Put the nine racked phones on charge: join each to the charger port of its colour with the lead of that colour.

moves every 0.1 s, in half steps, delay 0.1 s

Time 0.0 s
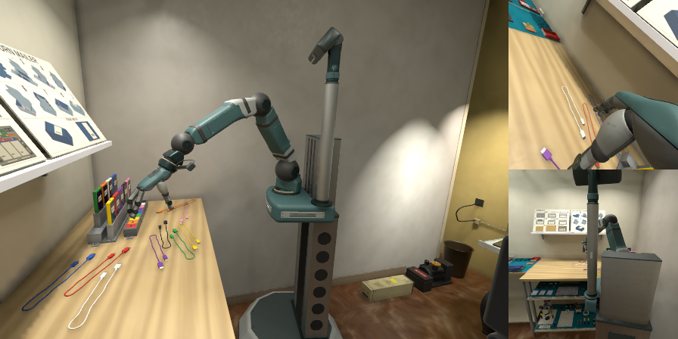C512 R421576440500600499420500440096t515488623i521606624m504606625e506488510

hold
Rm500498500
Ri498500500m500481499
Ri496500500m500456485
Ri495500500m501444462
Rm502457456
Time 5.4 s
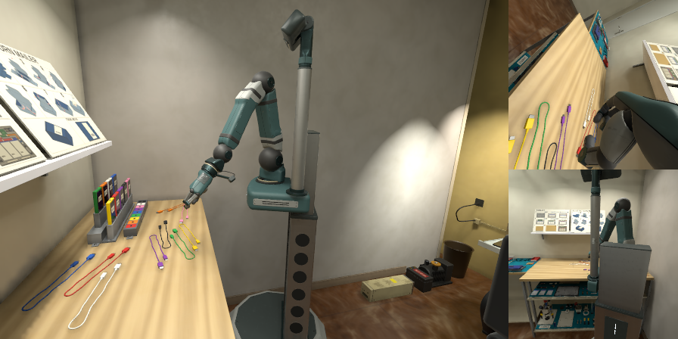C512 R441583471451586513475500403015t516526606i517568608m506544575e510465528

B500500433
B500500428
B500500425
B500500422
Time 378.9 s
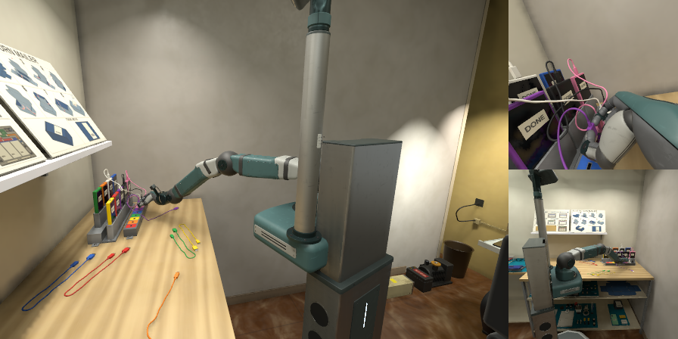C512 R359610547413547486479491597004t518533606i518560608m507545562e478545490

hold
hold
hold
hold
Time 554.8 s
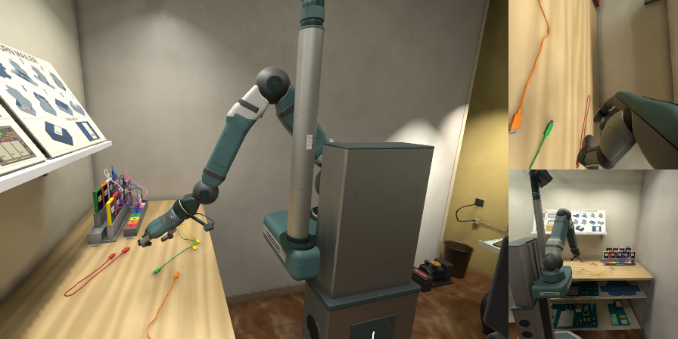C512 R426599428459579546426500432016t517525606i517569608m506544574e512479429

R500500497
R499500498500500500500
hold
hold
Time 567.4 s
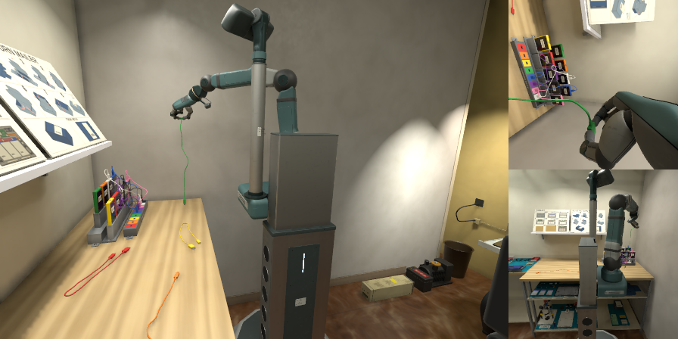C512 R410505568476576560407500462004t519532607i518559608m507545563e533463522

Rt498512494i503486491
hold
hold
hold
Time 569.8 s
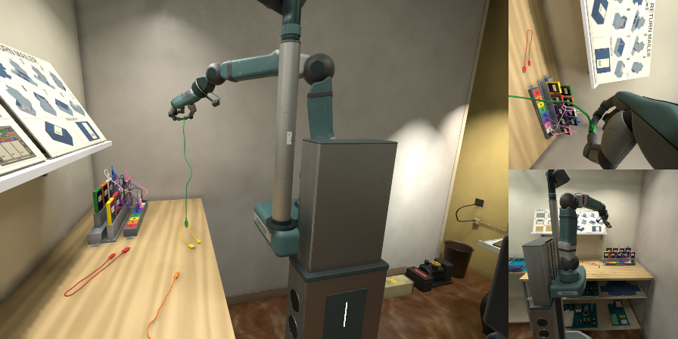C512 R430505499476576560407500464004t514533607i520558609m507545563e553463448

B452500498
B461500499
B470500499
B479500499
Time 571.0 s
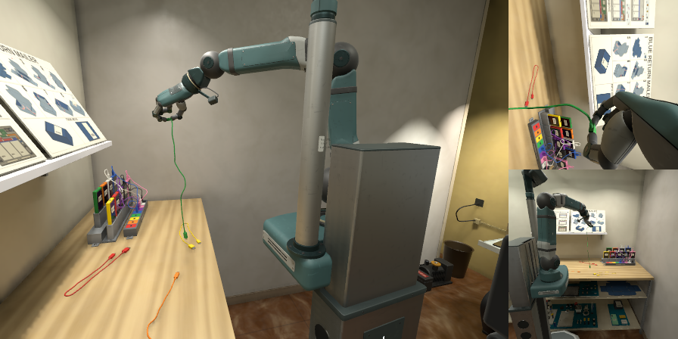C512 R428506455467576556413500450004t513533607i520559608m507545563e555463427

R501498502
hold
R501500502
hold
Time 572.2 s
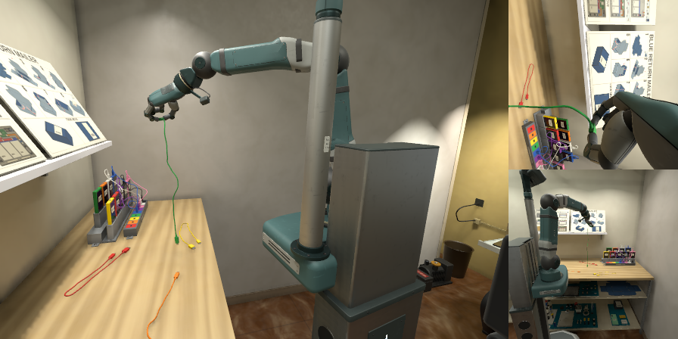C512 R421506464470576558411499455004t513533607i520559608m507545563e547464429

R470502600502516503500
R473502606502518503500
R480500609502518503500
R484500609503516505500
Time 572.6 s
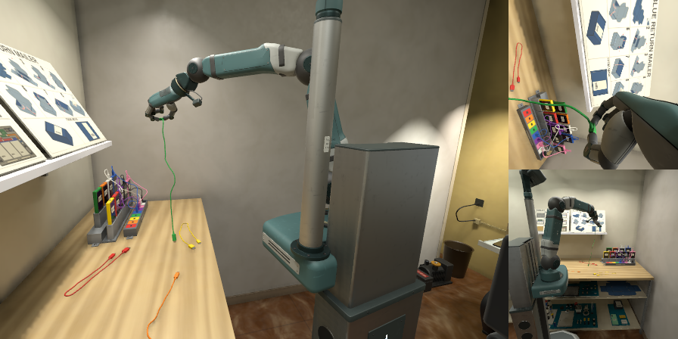C512 R415506485475575561406497466004t513533607i520558608m507545563e536467435

R488500611503516505500
R491500612502516503500
R495500611502516503500
R499500609502516503500
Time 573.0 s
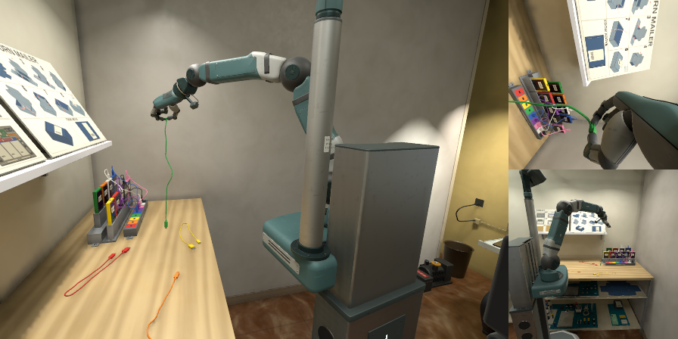C512 R413506505481574565403495476004t513533607i520558608m507545563e529470441

R506498610502516503500
R509500611504516502500
R510500610504514502500
R515500609505514504500
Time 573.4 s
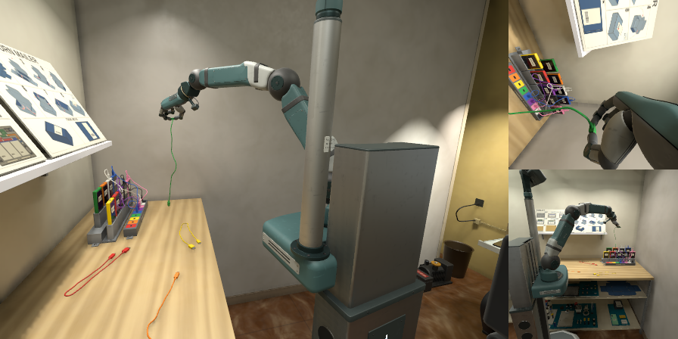C512 R413506529487573567401494488004t513533607i520558608m507545563e522477451

R518500607503516505500
R522500605502514503500
R524500597503512501500
R524500585503512501500
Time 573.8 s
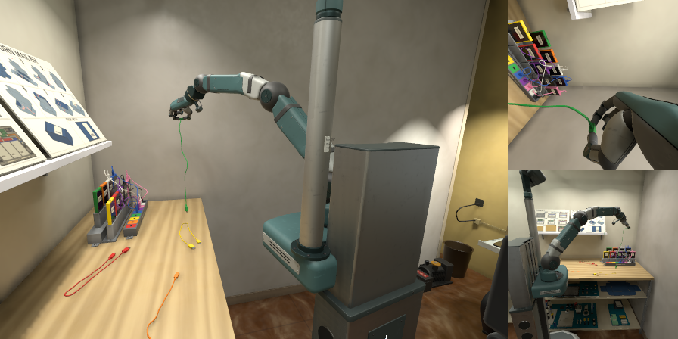C512 R417506554494572570400492500004t513533607i520558608m507545563e515488466

R523500572502510503500
R519500561502508503500
R516500548503506501500
R513500534503504501500
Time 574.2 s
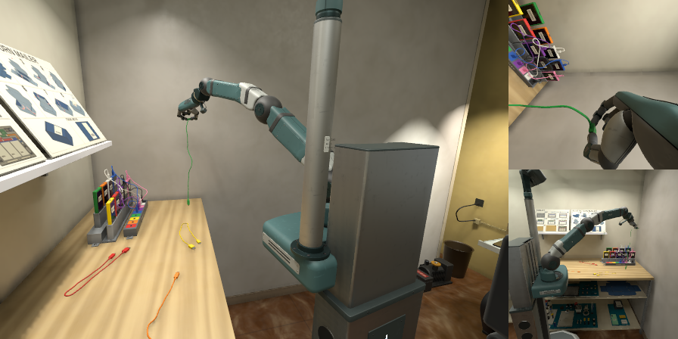C512 R422506569498571571401490507004t513533607i520558608m507545563e512498474

R508498518
R504500507
R501500502500500500500
hold
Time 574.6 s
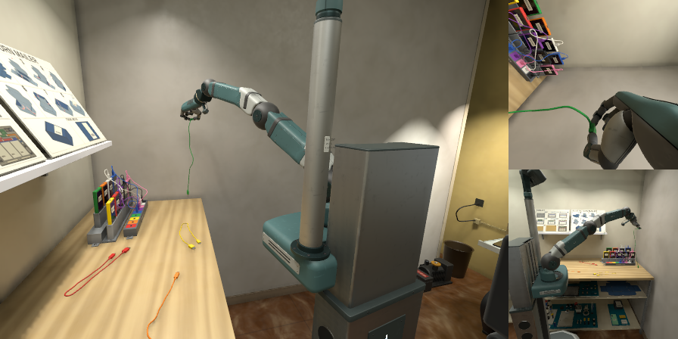C512 R423506573499570571401490508004t513533607i520558608m507545563e511500476

hold
hold
hold
hold
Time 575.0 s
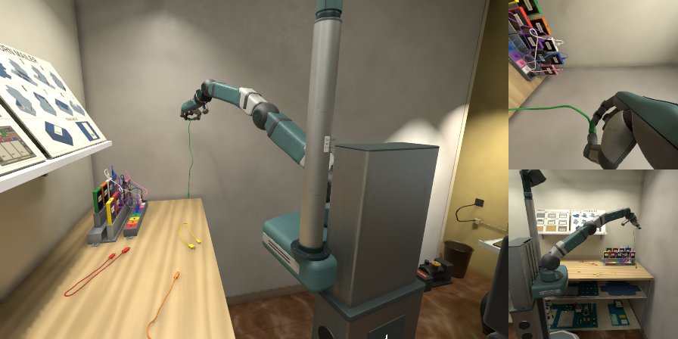C512 R423506573499570571401490508004t513533607i520558608m507545563e511500476

hold
hold
hold
hold
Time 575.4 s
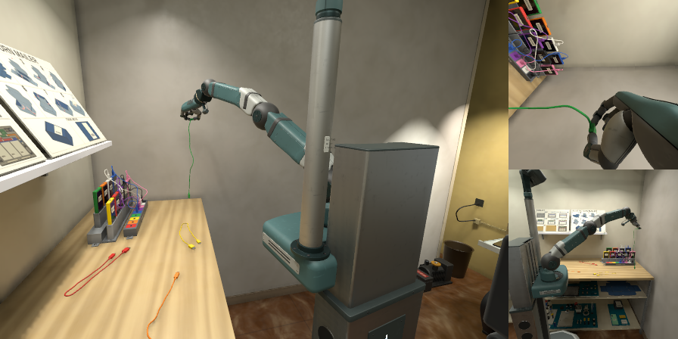C512 R423506573499570571401490508004t513533607i520558608m507545563e511500476

hold
hold
hold
hold
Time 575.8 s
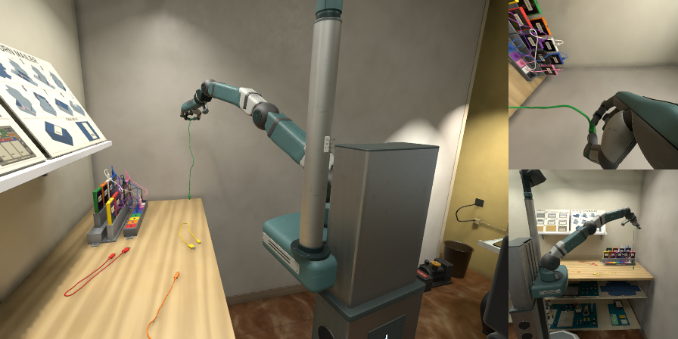C512 R423506573499570571401490508004t513533607i520558608m507545563e511500476

hold
hold
Rt502510496i501486489
hold
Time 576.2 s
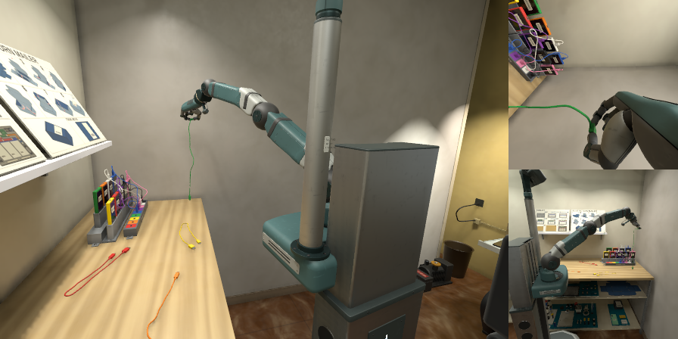C512 R423506573499570571401490508004t513533607i520558608m507545563e511500476

hold
hold
hold
hold
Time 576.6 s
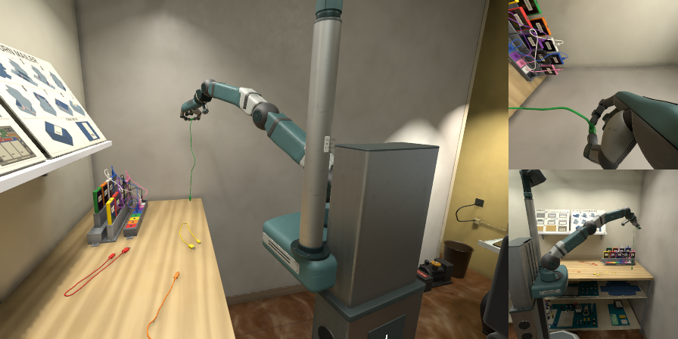C512 R423506573499570571401490508004t513533607i522558608m507545563e511500476

hold
hold
hold
hold
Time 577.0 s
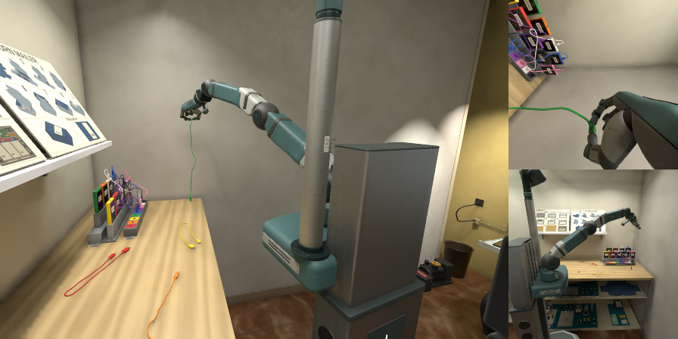C512 R423506573499570571401490508004t513533607i522558608m507545563e511500476

hold
hold
Rt503511495i499487491
hold
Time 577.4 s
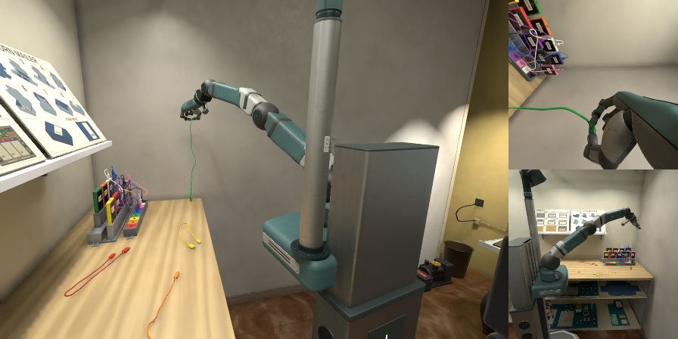C512 R423506573499570571401490508004t513533607i522558608m507545563e511500476

hold
hold
hold
hold
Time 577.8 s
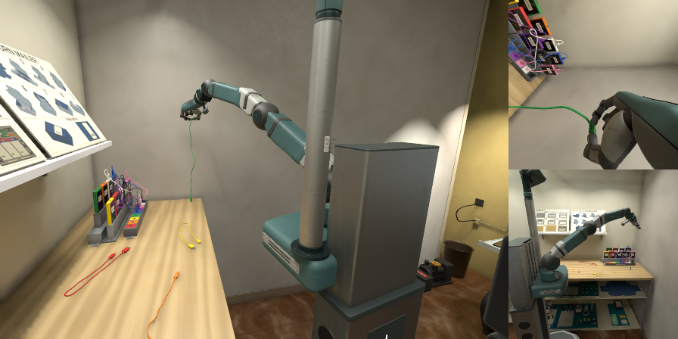C512 R423506573499570571401490508004t513533607i521558608m507545563e511500476

hold
hold
hold
hold
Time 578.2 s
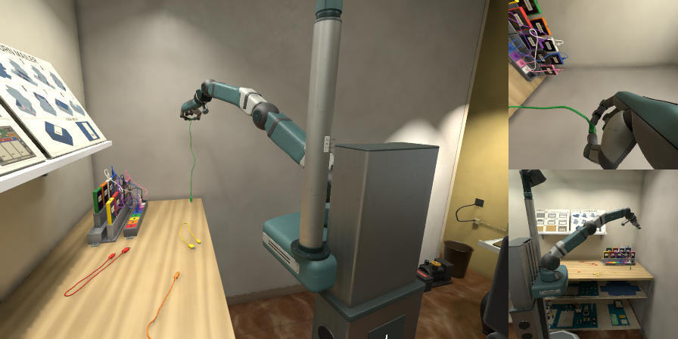C512 R423506573499570571401490508004t513533607i521558608m507545563e511500476

hold
hold
hold
hold
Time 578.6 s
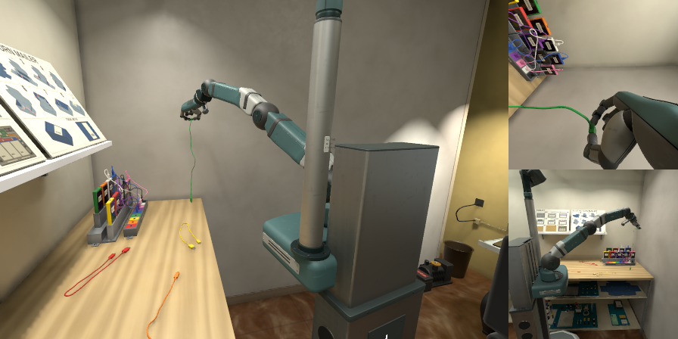C512 R423506573499570571401490508004t513533607i521558608m507545563e511500476

Rt504510495i500487491
Rt504509496i500489492
Rt503508497
Rt502507497i500490493
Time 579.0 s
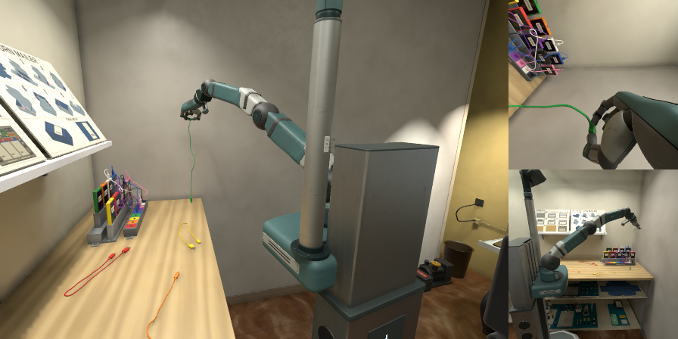C512 R423506573499570571401490508004t515532607i522558608m507545563e511500476

Ri498491494
Ri498492495
Rt501506497i501491494
hold
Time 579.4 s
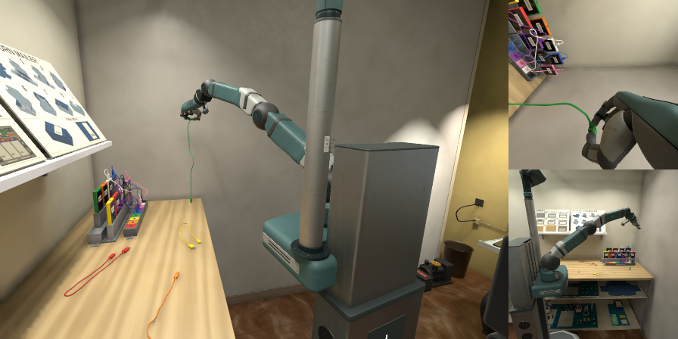C512 R423506573499570571401490508004t515532608i519559608m507545563e511500476

hold
Ri501491495
hold
hold
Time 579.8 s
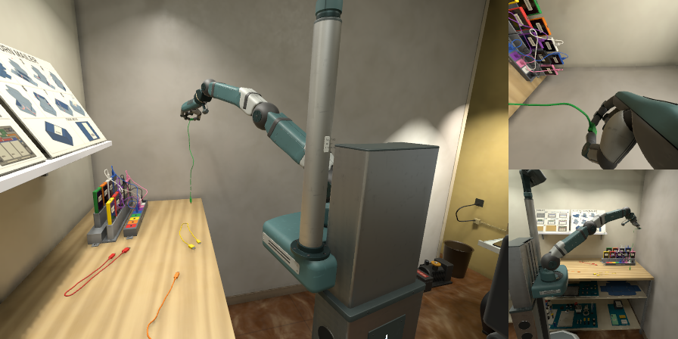C512 R423506573499570571401490508004t515532607i519559608m507545563e511500476

hold
hold
hold
hold
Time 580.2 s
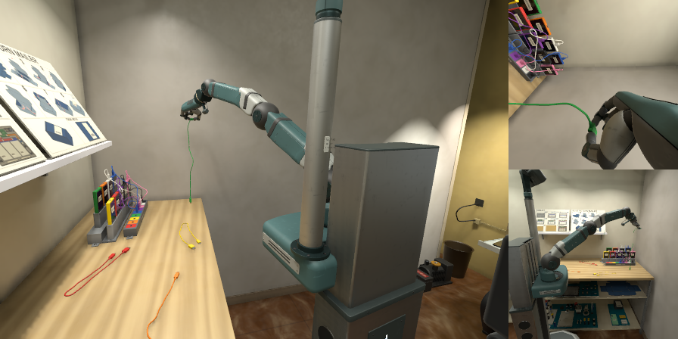C512 R423506573499570571401490508005t515532607i519559608m507545563e511500476

hold
hold
R501498502 B500500501
R505498504500502500500 B500500504
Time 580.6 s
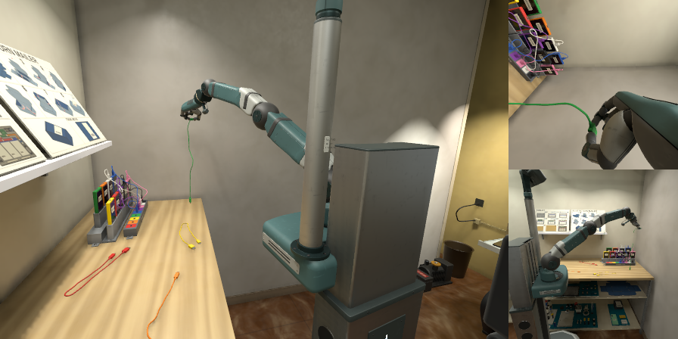C512 R423506573499570571401490508005t515532607i519559608m507545563e511500476

R509500508 B500500508
R510500510500502500500 B500500511
R515500514500504500500 B500500514
R522502520500504500500 B500500517
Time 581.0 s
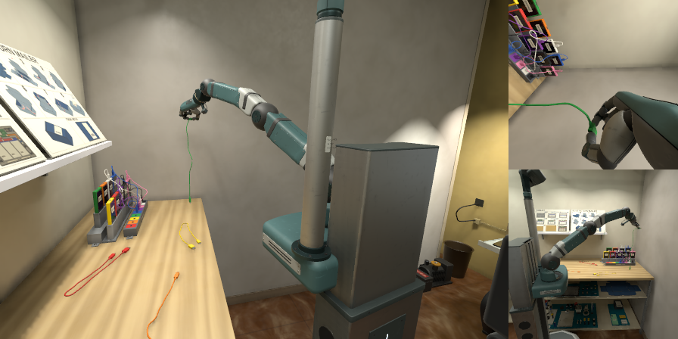C512 R421506571498570571401490508005t515532607i519559608m507545563e510500475

R528500523500506500500 B500500520
R533498528500506500500 B500500521
R538498535500508500500 B500500522
R542500542500508500500 B500500522
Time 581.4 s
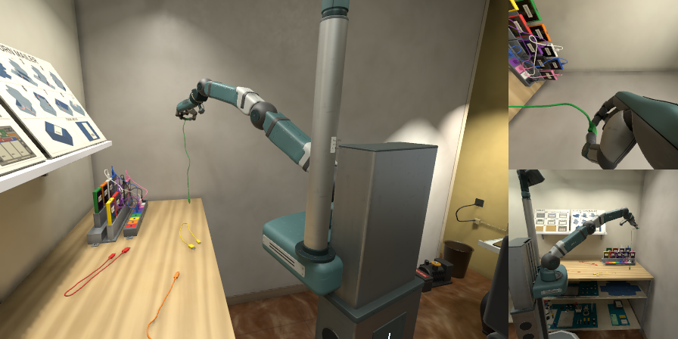C512 R418506568497570571401490506005t515532607i519559608m507545563e509499474

R546500543500508500500 B500500522
R546500541500508500500 B500500521
R545498540500508500500 B500500519
R543500543500508500500 B500500517
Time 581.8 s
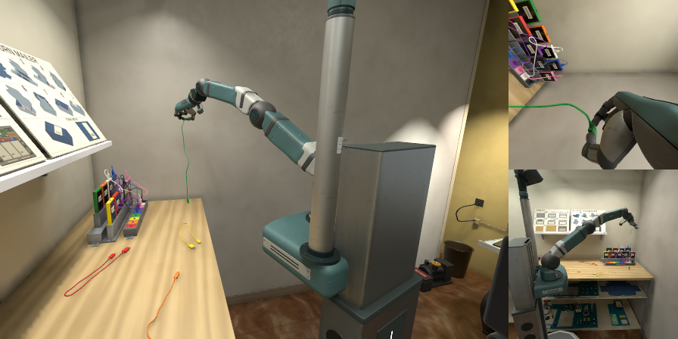C512 R417506567497570571401490505005t515532607i519559608m507545563e508498473

R539500541500508500500 B500500515
R537500535499506498500 B500500512
R531500527499506498500t500507496i501492495 B500500508
R528500524500506500500 B500500505
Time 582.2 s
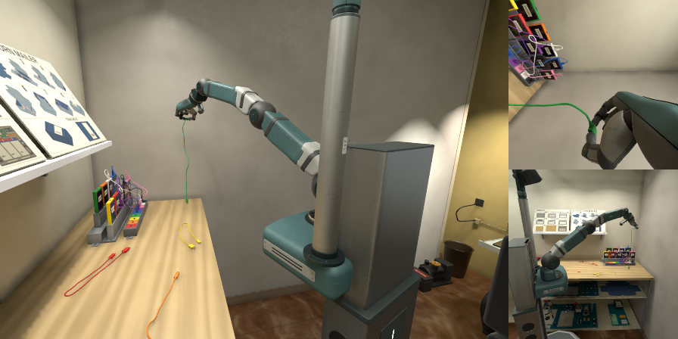C512 R418506568498570571401490507005t515532607i519559608m507545563e508499473

R522498520
R516498516502502499500
R513502513500502500500
R509500508500502500500
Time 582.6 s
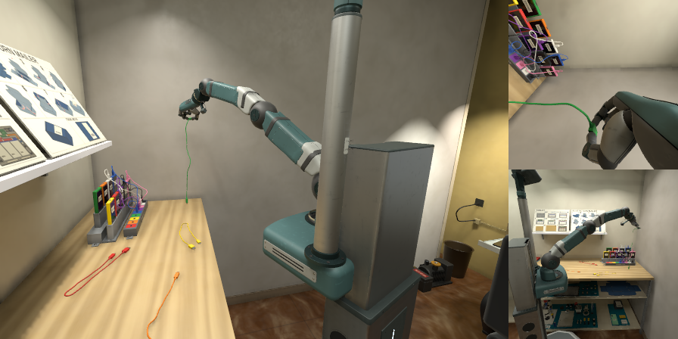C512 R422506571499570571401490508004t515532607i518559608m507545563e509499474

hold
hold
hold
hold
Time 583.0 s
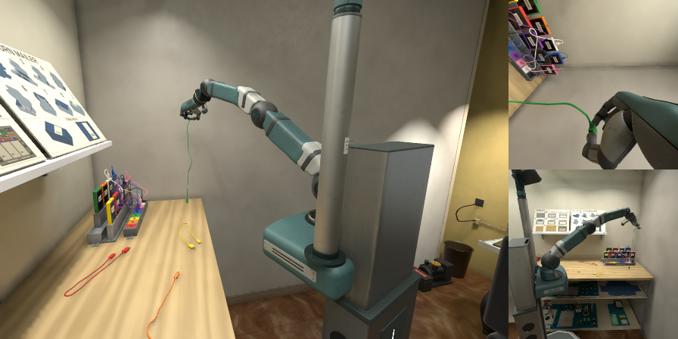C512 R423506572500570571401490509004t515532607i518559608m507545563e510499474

hold
hold
hold
hold
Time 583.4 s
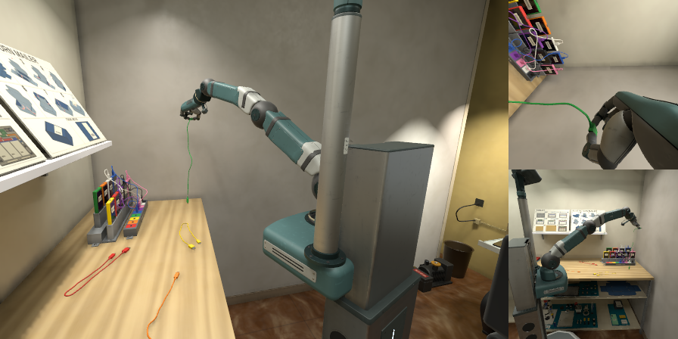C512 R423506572500570571401490509004t515532607i518559608m507545563e510499474

hold
hold
hold
hold
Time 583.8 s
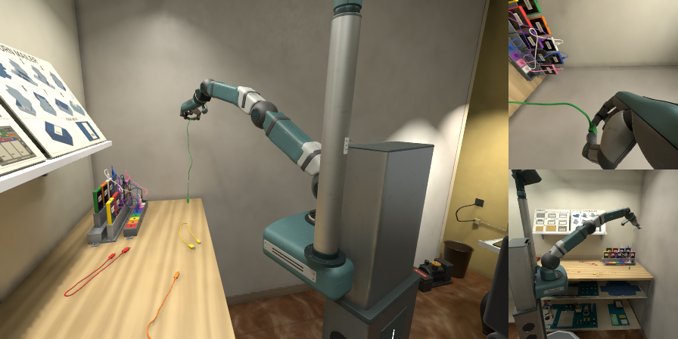C512 R423506572500570571401490509004t515532607i518559608m507545563e510499474

hold
R498520501496502499500t501508495i502490494
R494542502489504499500i502489494
R486558496487504498500t501509495
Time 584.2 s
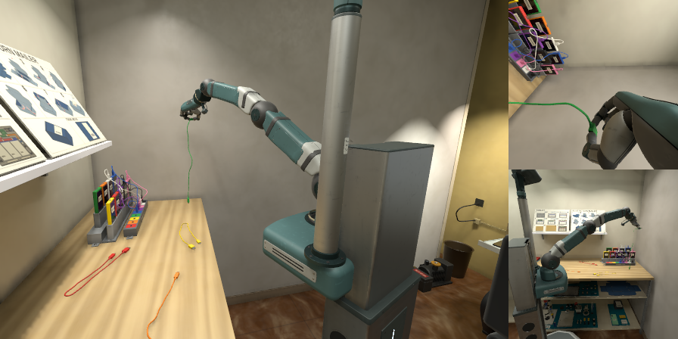C512 R423509572501572570401491510004t515532607i518559608m507545563e509500475

R478560486487502498500
R467560467490496495500
R458556451491492492500
R450560439490492495500
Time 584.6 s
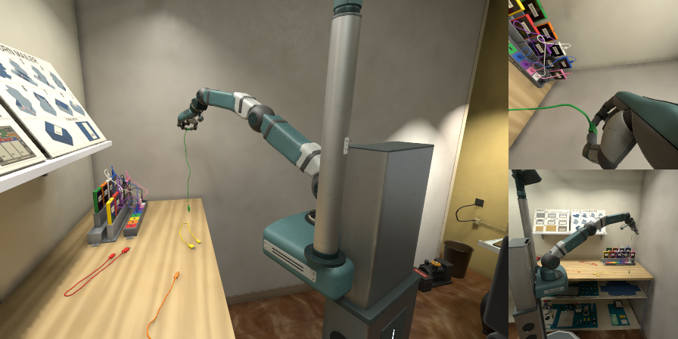C512 R418521569502577564401494511004t514532607i518559608m507545563e507502475

R448564435489494498500
R451568437487498505500
R454574440484504510500
R458580445482510515500
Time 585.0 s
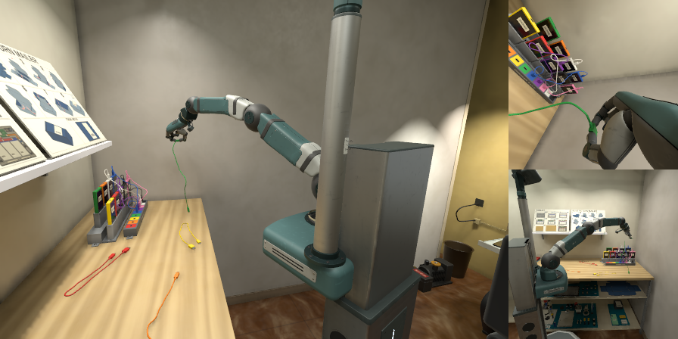C512 R406537554500583556400495508004t514532607i518559608m507545563e503500469

R459584448481514519500
R462586452479518524500
R467588452474522528500
R473586458470526529500
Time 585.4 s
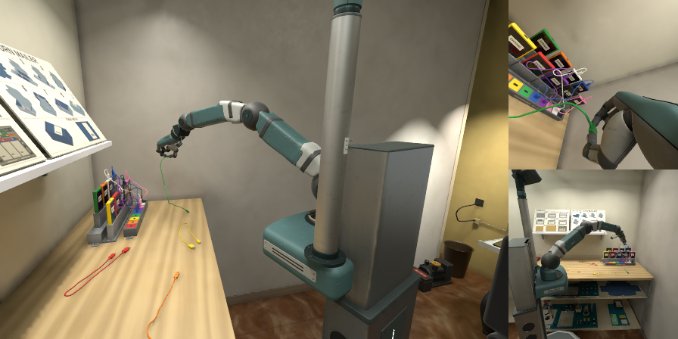C512 R398555543492590543404482521004t514532607i518559608m507545563e501500466

R478584465469528532500
R484580472467530533500
R488574477465530533500
R487568481465530533500
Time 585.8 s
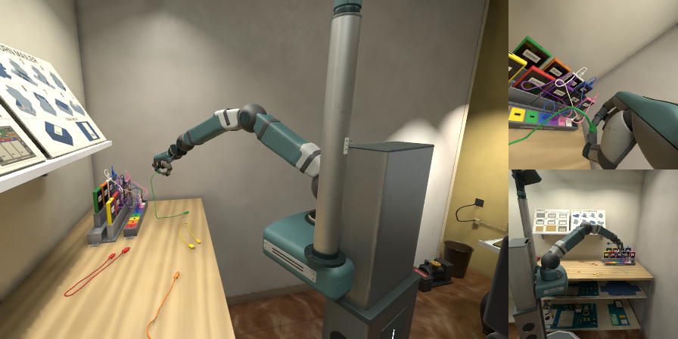C512 R393573535478595523417469547004t514532607i518559608m507545563e498503465

R485564486465530533500
R482558489465528533500
R478554491465528533500
R475552494465528533500
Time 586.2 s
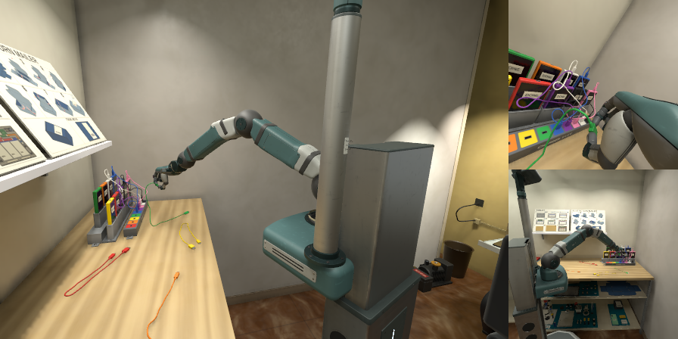C512 R389587532458590506439467572004t514532607i518559608m507545563e495509467

R472550497463526534500
R470546498463526534500
R470544498463524534500
R468542498465524533500
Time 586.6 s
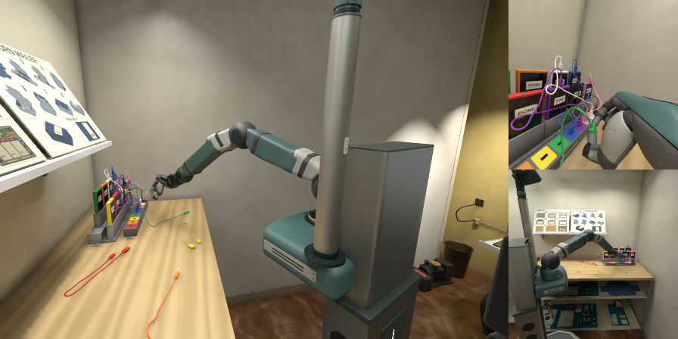C512 R381597530437577493462477590004t514532607i518559608m507545563e490520468

R468540498466520531500
R466538499471516527500
R463536496476512521500
R460530495484506514500
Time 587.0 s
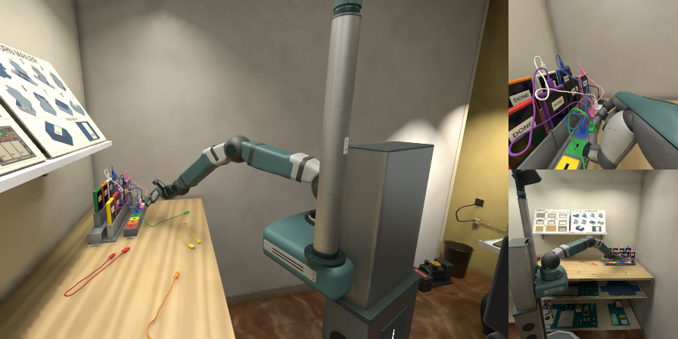C512 R374604530422561487477492597004t514532607i518559608m507545563e487530469

R461524497
R465520497499498503500
R471516495
R482508498500498500500
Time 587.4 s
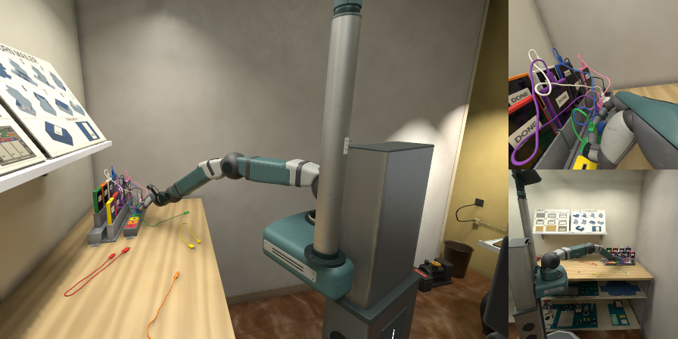C512 R366609528418555484480498598004t514532607i518559608m507545563e484545468

R494502500
hold
hold
hold
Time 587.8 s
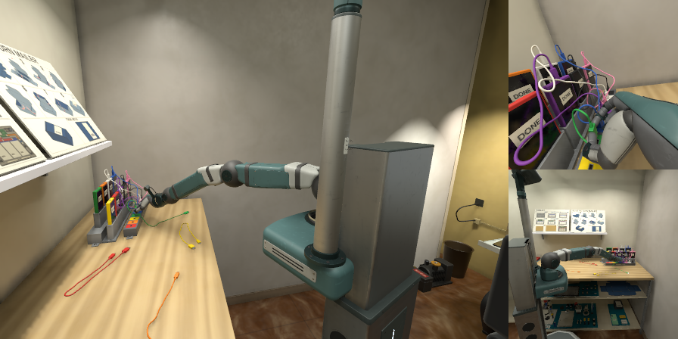C512 R363611528418555484479498598004t514532607i518559608m507545563e484550468

hold
hold
hold
hold
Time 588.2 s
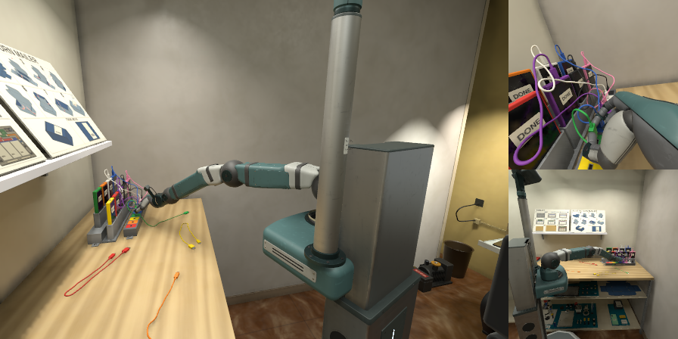C512 R363611528418555484479498598004t514532607i518559608m507545563e484550468

hold
hold
hold
hold
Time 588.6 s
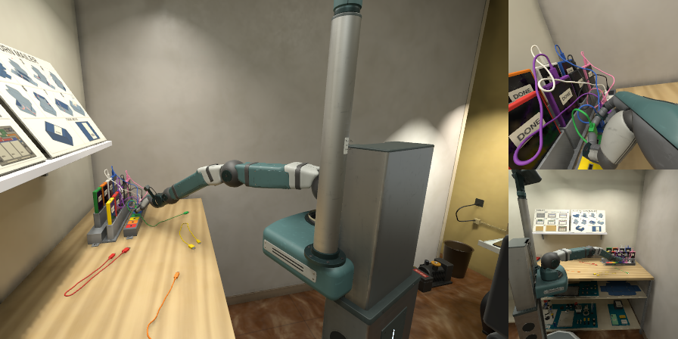C512 R363611528418555484479498598004t514532607i518559608m507545563e484550468

hold
hold
hold
hold
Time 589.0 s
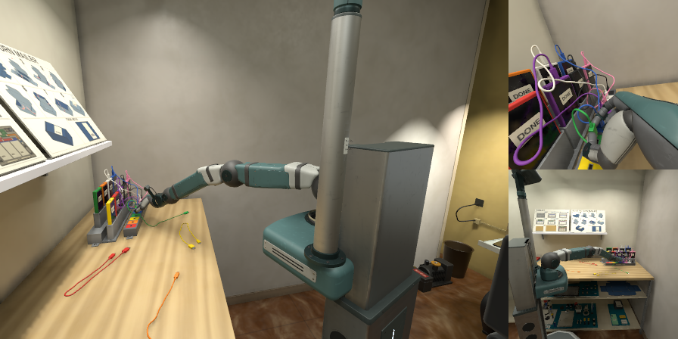C512 R363611528418555484479498598004t514532607i518559608m507545563e484550468

hold
hold
hold
hold
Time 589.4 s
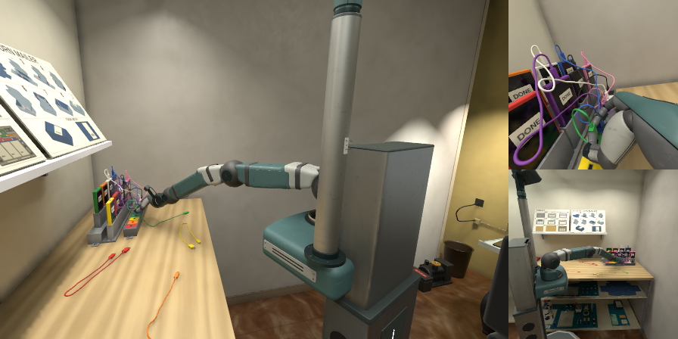C512 R363611528418555484479498598004t514532607i518559608m507545563e484550468

hold
hold
hold
hold
